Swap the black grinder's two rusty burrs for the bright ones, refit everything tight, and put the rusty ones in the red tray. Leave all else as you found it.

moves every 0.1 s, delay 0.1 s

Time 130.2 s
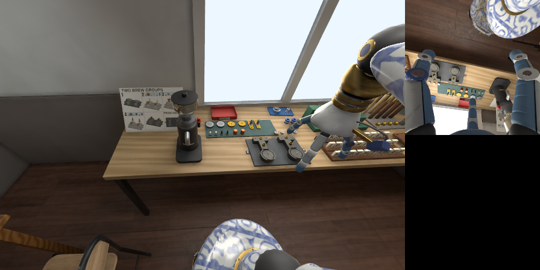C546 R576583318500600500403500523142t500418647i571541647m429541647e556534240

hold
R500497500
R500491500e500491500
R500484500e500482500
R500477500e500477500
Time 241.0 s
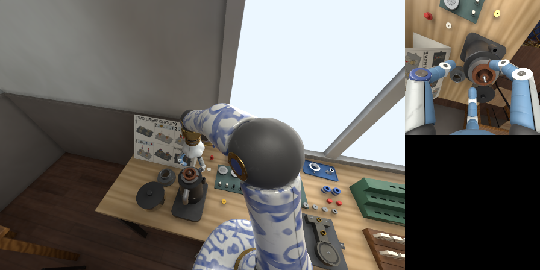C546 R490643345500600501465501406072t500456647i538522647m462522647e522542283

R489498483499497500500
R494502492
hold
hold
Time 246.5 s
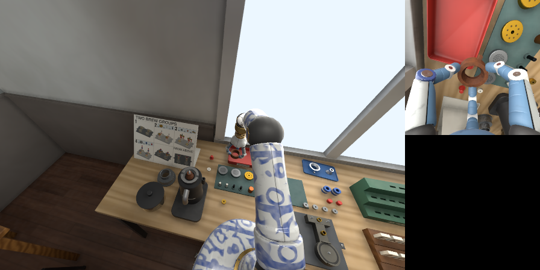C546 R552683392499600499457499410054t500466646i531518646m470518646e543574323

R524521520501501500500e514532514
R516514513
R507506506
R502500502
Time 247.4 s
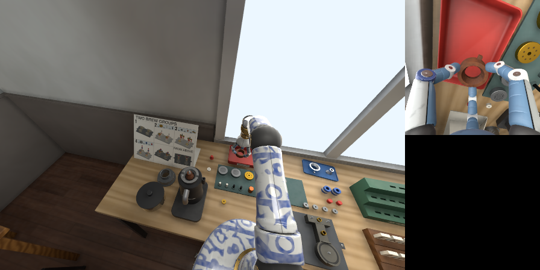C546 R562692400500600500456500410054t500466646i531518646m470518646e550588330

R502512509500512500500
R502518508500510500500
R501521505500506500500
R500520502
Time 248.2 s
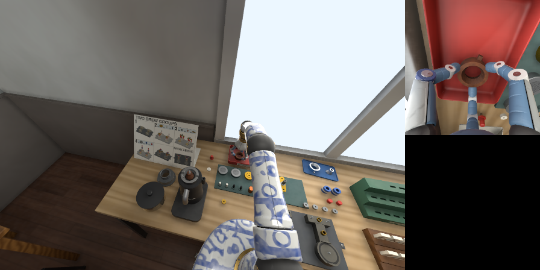C546 R562704403500600500443500418054t500466646i531518646m470518646e551601333

Rt500513496i485490495m516490494
Rt500504499i495497499m506496499
R500499499t500499500i501500500m499500500
R500497499t500499500i501501500m499501500
R500489499t500499500i501501500m499501500
R498479498t500498500i501501500m498501500
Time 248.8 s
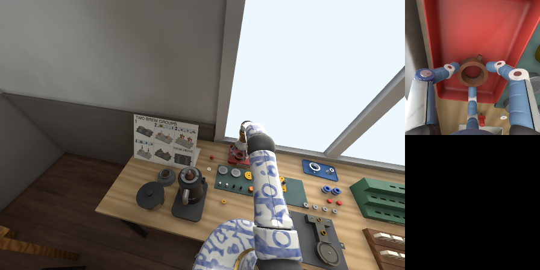C546 R562704403500600500443500418058t500464647i532518646m468518647e551600333

R489471491500499500500t500495500i503502500m496502500
R480468483500498500500
R473466477500497500500
R469466474500497500500
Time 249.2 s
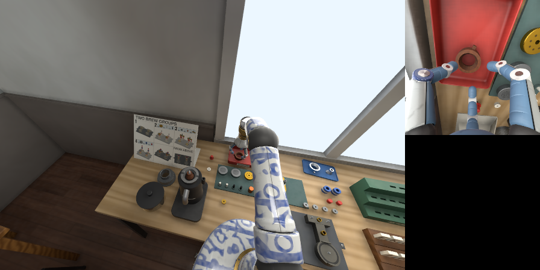C546 R558693399500600500444500417064t500460647i534520646m465520647e548588330

R466467472499497500500e477458478
R465468471499496500500
R465469471499496500500i501500500
R465470470499496500500
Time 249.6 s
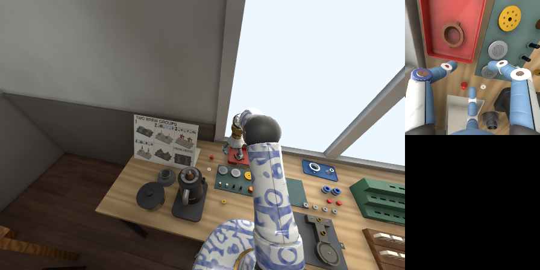C546 R544679388500600501449501414066t500459647i535520646m464521647e539569320

R464471470499496500500
R463472470499495500500
R463472470499495500500
R464472470499496500500
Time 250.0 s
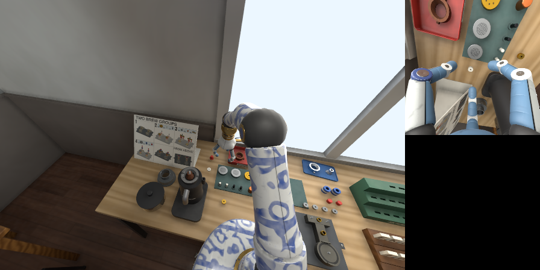C546 R529667375500600501454501411066t500459647i536520646m464521647e533556308

R463473470499496500500
R463474470499496500500
R463474469499496500500e491484471
R463475469499496501500e492486471
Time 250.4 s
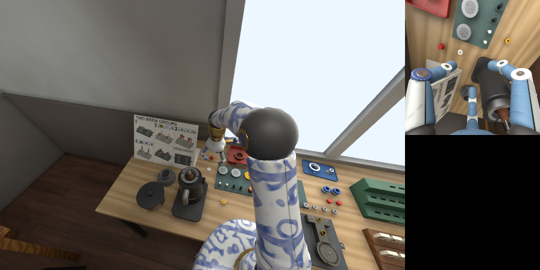C546 R513655362500600501460501408067t500459647i536520646m464521647e529547296

R462476469499496501500
R462478469499496500500
R463481469499497500500
R465486471499497500500
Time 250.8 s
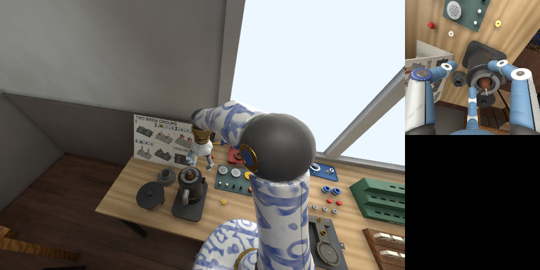C546 R497645348500600501465501406067t500459647i536520646m464521647e526541284

R474494479
R484501487
R493503494
hold
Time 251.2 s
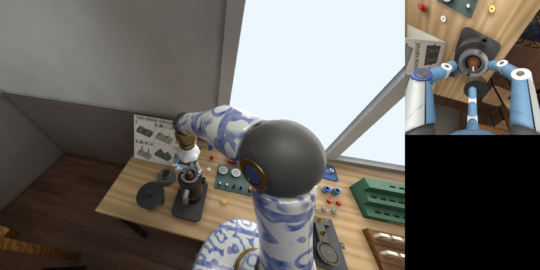C546 R486642339500600500468500405067t500459647i536520646m464521647e525540279

hold
hold
hold
R500506500t500503500i498499500m502499500
R499513501t500508500i493496500m507496500
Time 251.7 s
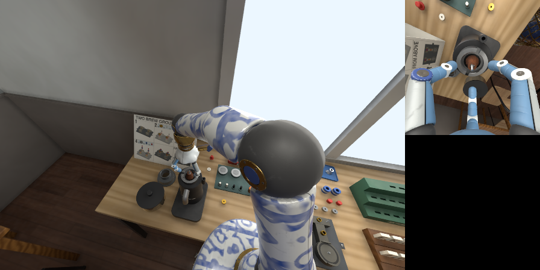C546 R485642338500600500468500405066t500459647i536520646m464521647e524540279

R499518501t500512500i490494500m510494500
R500519500t500502500i498499500m503498500
R501517499t500507498i491495498m509495497
R501514500t500503500i497499500m503498500
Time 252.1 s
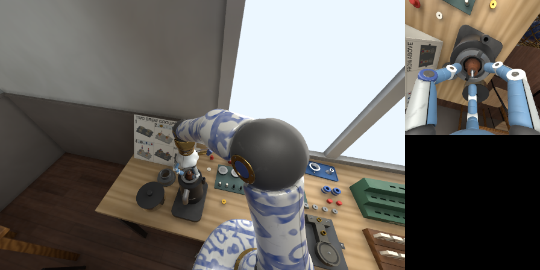C546 R485650338500600500468500405050t500467647i529517646m471516647e523541282

R501508500t500505499i494497499m506497499
Rt500510497i489494496m511494496
Rt500501500i499499500m501500500
Rt500497502i503502502m497502502
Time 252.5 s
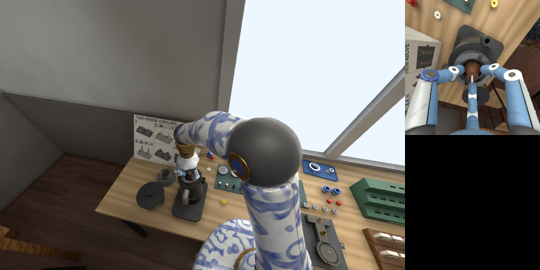C546 R485653338500600500468500405030t500476644i520512644m481511644e522542283

R500500500t500497502i503502503m497502503
Rt500503501i498499501m502499501
Rt500505500
Rt500505500i496497500m504497500
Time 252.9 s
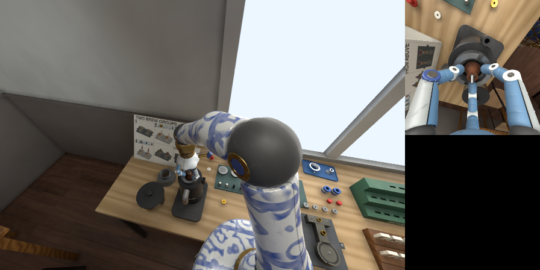C546 R485653338500600500468500405034t500475647i522513646m479513646e522542283

Rt500505500i496498500m504498500
Rt500505500i496498500m504498500
Rt500505500i496498500m504498500
Rt500505500i496498500m504498500
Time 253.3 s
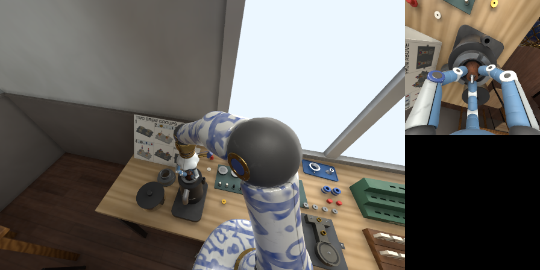C546 R485653338500600500468500405023t500481647i517510646m483510646e522542283

Rt500505500i496498500m504497500
Rt500499500i496497500m500499500
Rt500504498i496498498m504497498
Rt500509495i491494494m510494494
Rt500511495i489494493m513493493
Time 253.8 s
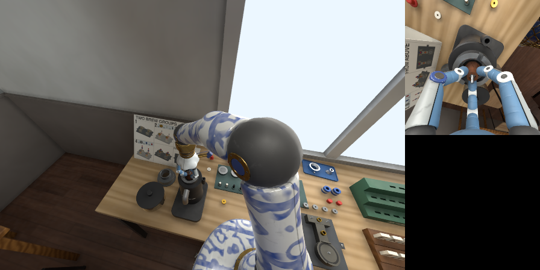C546 R485653338500600500468500405019t500482647i515509647m484509647e522542283

hold
Ri490494495m511493494
hold
hold
R500494500
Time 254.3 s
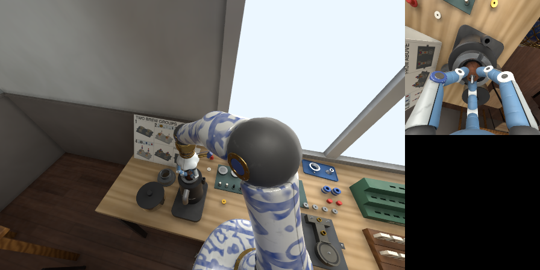C546 R485653338500600500468500405017t500484646i514508646m485509646e522542283

R500487500
R500477500
R500470500
R501469500m512493494
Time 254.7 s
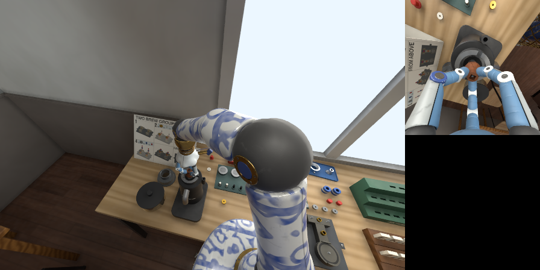C546 R485646338500600500468500405017t500484646i514508646m485509646e523541281

R504474502t500511495i488492493m514492493
R513486508t500512494i486491492m515491491
R523498515500501500500t500513494m515491491
R534508521500502500500i485491492
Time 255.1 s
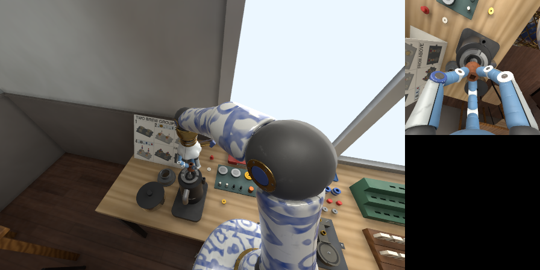C546 R489637341500600500468500405017t500484646i514508646m486509646e527539278

R540514524500503500500
R543519526500503500500e502506516
R543520526500503500500
R541521526501503499500
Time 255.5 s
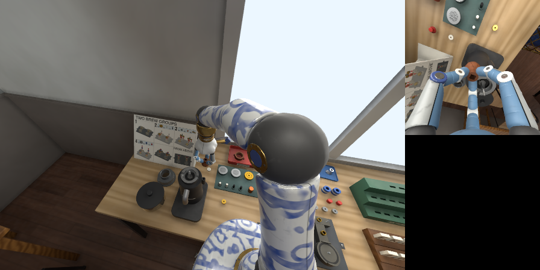C546 R506644351499600499464499407016t500484646i514508646m486509646e529540283

R542521525501504499500
R541522525501504500500
R541522525500504500500
R541523525500504500500
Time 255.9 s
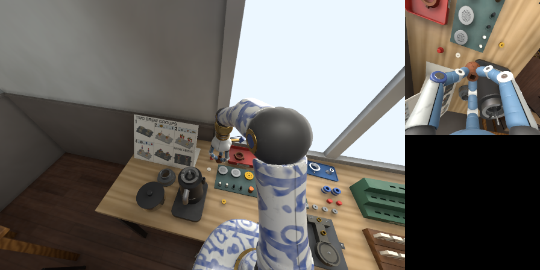C546 R523654362500600500459500409016t500484646i514508646m486509646e532545293

R541523525501504500500
R541523525501504499500
R541523525501504499500
R540524525501504500500
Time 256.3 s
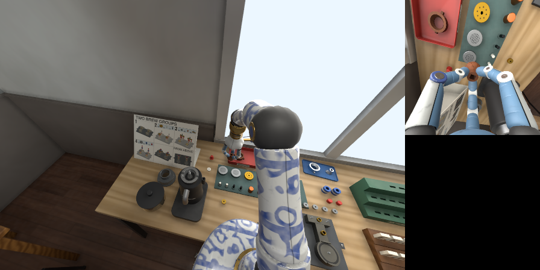C546 R541664373500600499453499412016t500484646i514508646m486509646e537553306

R540524524501504500500e515526526
R540524524500504500500i485492491m514490492e517528525
R540525525500503499500e525530523
R540525525501503499500
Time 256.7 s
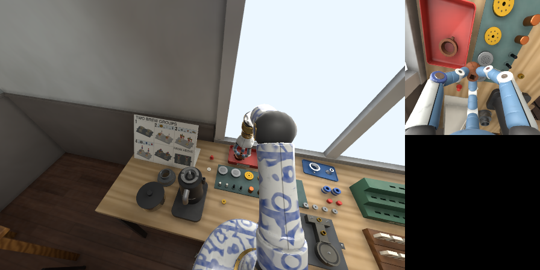C546 R558675384499600499448499414016t500484646i514508646m486509646e545564317

R539525524501503500500
R537525524501503500500
R535524522501503500500
R527520517
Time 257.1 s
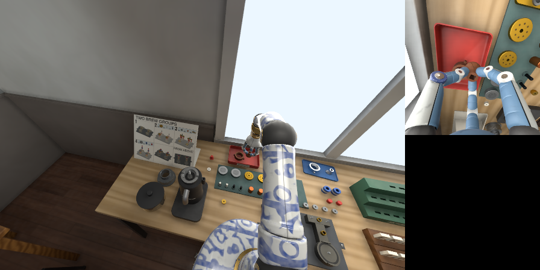C546 R575686394499600499445499417016t500484646i514508646m485508646e556580326

R517514511
R508506506501501499500
hold
hold
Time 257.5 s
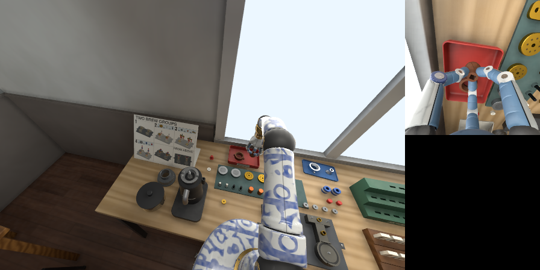C546 R582691398500600500443500418016t500484646i514508646m485508646e561590329

hold
R501507501501506500500
R502514501501512500500
R502519500500511500500
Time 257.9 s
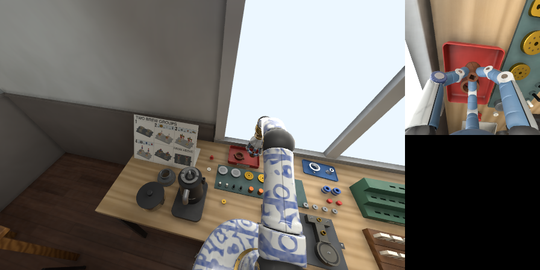C546 R582693399500600501438500421016t500484646i514508646m485508646e561591330

R501520500
R500520500500502500500
R500517500
R500510499
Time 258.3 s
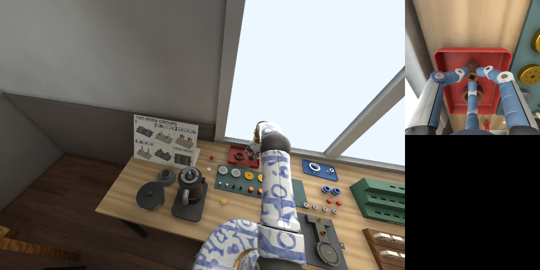C546 R582702399500600500432500426016t500484646i514508646m485508646e561597331

hold
R500500500
hold
Rt500510496i490493495m512493494
Rt500503498i496497498m504497498
Rt500499500i501500500m499500500
R500499500t500499500i501501500m499500500
R500497500t500498500i501501500m498501500
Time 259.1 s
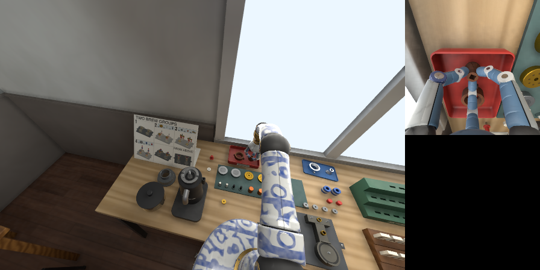C546 R582703399500600500432500426019t500483646i515509646m485509646e562599332

R500489500500501500500t500498500i501501500m498501500
R502479499500504500500t500494500i505503500m495503500
R510474497500514500500t500490500i509505500m492505500
R520474495500525500500
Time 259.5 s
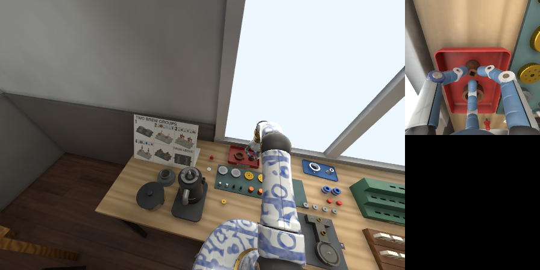C546 R582699399500600500430500428024t500480647i517510646m482510646e561595331

R531479493500536500500
R538486490500543500500e510498498
R540492490500543500500e511504499
R537496490500537500500
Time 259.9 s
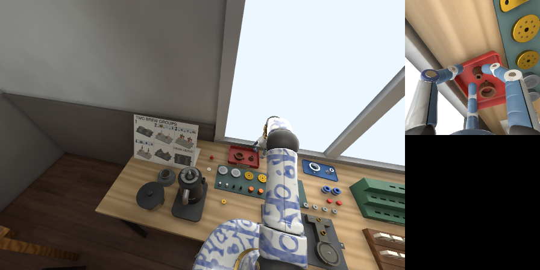C546 R594690396500600500405500470041t500471647i525515646m475514646e565591329

R529499493500527500500
R520501495500516500500
R511501497500507500500
R503499499500502500500
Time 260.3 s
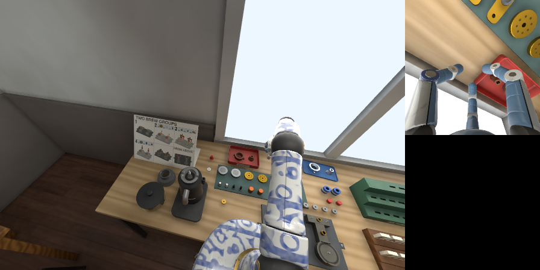C546 R607689393500600500401500511042t500471647i525515646m475514646e570594328

R500499500
hold
hold
B500496500
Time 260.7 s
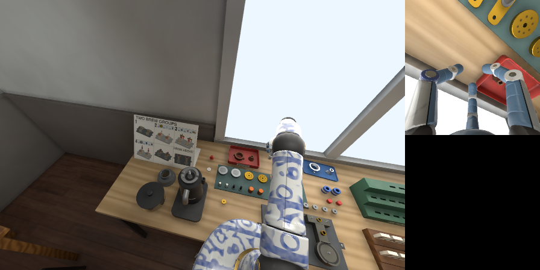C546 R608689392500600500401500513042t500471647i525515646m475514646e570594328

B500488500
B500480500
B501472500
B501465499
